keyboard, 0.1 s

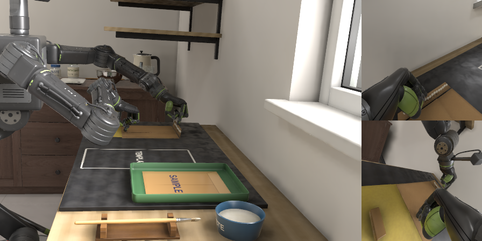R -186 384 1468, 13 98 12, 70 -18 70, 0, tips 21 44 80, 19 37 118, 6 43 74, -10 40 66, -22 39 60. L 18 359 1528, 20 90 -38, -98 22 0, 0, tips 21 -44 80, 19 -40 121, 6 -44 74, -10 -40 66, -22 -39 60. Base. Camera 413, 1 22 97, 100 -6 0

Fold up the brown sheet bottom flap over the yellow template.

L> d7 f2 w2 j3
